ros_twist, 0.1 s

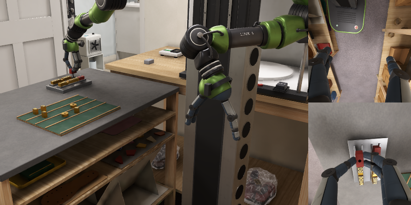R 0 -798 79, 1 4 -100, -16 99 4, 13, tips 0 -15 144, 12 15 146, -12 14 146. L 223 188 139, 0 0 -100, 0 100 0, 126, tips 0 75 145, 12 -74 147, -12 -74 147. Base. Camera 955 643 533, -69 -63 -36, -68 74 0

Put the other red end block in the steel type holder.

right_twist: {linear: {x: -0.003, y: 0.000, z: -0.023}, angular: {x: 0.00, y: 0.00, z: 0.00}}
right_gripper: {position: 0.000}
right_thumb: {thumb_x: 0.000, thumb_y: 0.000, thumb_z: 0.000}
right_index: {index_x: 0.000, index_y: 0.000, index_z: 0.000}
right_middle: {middle_x: 0.000, middle_y: 0.000, middle_z: 0.000}
left_twist: {linear: {x: 0.000, y: 0.000, z: 0.000}, angular: {x: 0.00, y: 0.00, z: 0.00}}
left_gripper: {position: 0.126}
left_thumb: {thumb_x: 0.000, thumb_y: 0.000, thumb_z: 0.000}
left_index: {index_x: 0.000, index_y: 0.000, index_z: 0.000}
left_middle: {middle_x: 0.000, middle_y: 0.000, middle_z: 0.000}
cmd_vel: {linear: {x: 0.000, y: 0.000}, angular: {z: 0.00}}
